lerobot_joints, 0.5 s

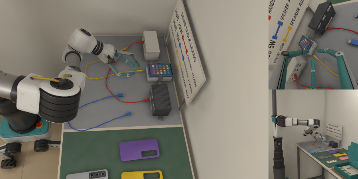R joints 90 25 -122 115 21 -79 -62, 663 -28 76, 78 -7 -62, -62 5 -78, 36, tips 0 -24 199, 21 12 200, -21 12 200. Torso joints 380. Base. Camera 498 -631 905, 15 50 -85, 99 -14 9
{"j1.pos": 89.7, "j2.pos": 25.3, "j3.pos": -122.2, "j4.pos": 114.8, "j5.pos": 21.2, "j6.pos": -79.4, "j7.pos": -62.0, "grip.pos": 21, "thumb_x.pos": 0.0, "thumb_y.pos": -24.4, "thumb_z.pos": 199.4, "index_x.pos": 21.3, "index_y.pos": 12.1, "index_z.pos": 199.7, "middle_x.pos": -21.2, "middle_y.pos": 12.1, "middle_z.pos": 199.7, "t1.pos": 379.9, "forward.pos": 0.0, "left.pos": 0.0, "turn_left.pos": 0.0}

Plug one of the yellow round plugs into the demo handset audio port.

{"j1.pos": 89.9, "j2.pos": 26.6, "j3.pos": -123.3, "j4.pos": 116.1, "j5.pos": 18.1, "j6.pos": -76.1, "j7.pos": -63.4, "grip.pos": 21, "thumb_x.pos": 0.0, "thumb_y.pos": -24.5, "thumb_z.pos": 199.4, "index_x.pos": 21.4, "index_y.pos": 12.0, "index_z.pos": 199.7, "middle_x.pos": -21.3, "middle_y.pos": 12.1, "middle_z.pos": 199.7, "t1.pos": 379.8, "forward.pos": 0.0, "left.pos": 0.0, "turn_left.pos": 0.0}
